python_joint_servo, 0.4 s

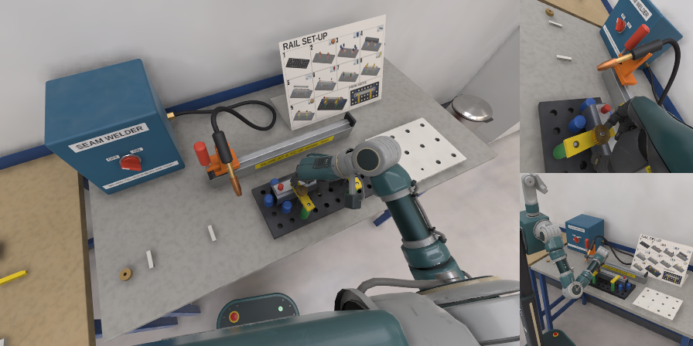R joints -5 34 1 122 61 -83 -40, 390 -182 120, 1 0 -100, 50 87 0, 23, tips 15 22 125, 15 75 126, 6 43 74, -10 40 66, -21 39 59. Torso joints 846. Base. Head -9 59. Camera 119 -13 701, 50 -7 -86, -15 -99 0
arm.servo_j([-0.089, 0.587, 0.026, 2.123, 1.057, -1.454, -0.694])
arm.gripper.move(0.023)
arm.move_thumb(0.015, 0.022, 0.125)
arm.move_index(0.015, 0.075, 0.126)
arm.move_middle(0.006, 0.043, 0.074)
arm.move_ring(-0.010, 0.040, 0.066)
arm.move_little(-0.021, 0.039, 0.059)
torso.move(0.846)
base.move(0.000, 0.000, 0.000)
head.move(-0.150, 1.035)

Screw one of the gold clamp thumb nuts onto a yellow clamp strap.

arm.servo_j([-0.115, 0.607, 0.087, 2.097, 1.103, -1.459, -0.750])
arm.gripper.move(0.020)
arm.move_index(0.015, 0.069, 0.125)
arm.move_middle(0.006, 0.044, 0.074)
arm.move_ring(-0.010, 0.041, 0.066)
torso.move(0.847)
